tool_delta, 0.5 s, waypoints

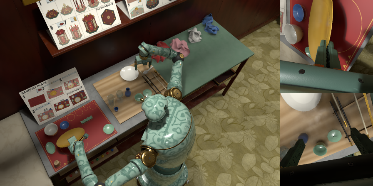R 68 1394 1121, -1 100 1, 95 1 30, 99. L -390 1499 543, -33 84 43, 50 54 -67, 3. Base. Camera 1627, 3 84 54, 100 -3 0

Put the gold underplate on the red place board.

R500500500 L502561534527500500497 B500500500
